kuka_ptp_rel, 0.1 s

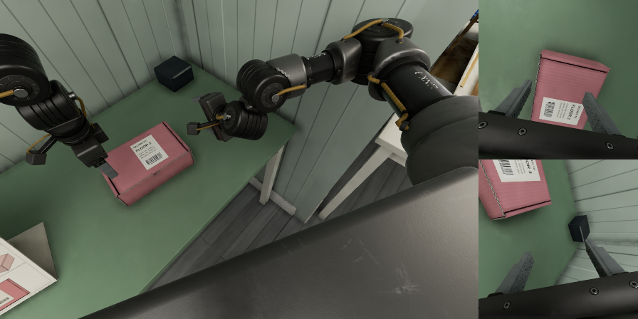R joints 79 29 -96 122 -53 -64 -129, 566 -84 214, 77 28 -57, 54 19 82, 81. L joints 101 25 -114 102 -69 4 96, 527 199 180, 3 1 -100, 94 34 4, 80. Torso joints 784. Base. Head -20 58. Camera 115 -22 686, 50 -19 -85, -35 -94 0

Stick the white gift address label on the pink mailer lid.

R: PTP_REL {A1 0.04, A2 -0.17, A3 0.01, A4 -0.09, A5 -0.25, A6 0.01, A7 0.23}
R: GRIP(91.9)
L: PTP_REL {A1 1.41, A2 3.98, A3 -0.06, A4 2.66, A5 -0.91, A6 0.21, A7 -1.47}
L: GRIP(92.5)
